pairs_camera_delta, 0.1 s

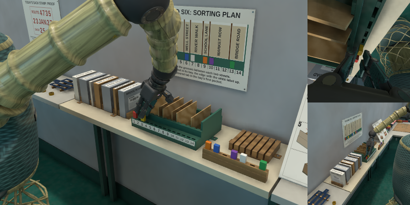R -45 32 1171, -37 67 64, -63 32 -71, 18. Base. Camera 585, -3 -92 -40

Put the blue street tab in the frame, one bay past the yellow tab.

position x=+1 y=-13 z=-7 rotation rx=+0.0 ry=+0.0 rz=-0.1 | base forward=+0 left=+0 turn_left=+0.0
